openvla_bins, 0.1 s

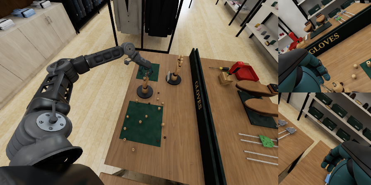R 484 454 175, 0 55 84, 100 6 -3, 56, tips 15 11 124, 24 82 125, 6 82 125, -10 41 66. L 46 -128 745, 7 58 81, -99 -5 12, 27, tips 15 -26 124, 24 -68 126, 6 -68 125, -10 -40 66. Base. Head 53 56. Camera 1521, 0 -56 -83

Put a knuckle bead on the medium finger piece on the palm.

128 128 128 128 128 128 148 128 128 128 128 128 128 128 128 128 128 128 128 130 130 114 128 129 129 45 128 123 126 127 130 127 128 130 127 128 128 126 128 128 128 128 128
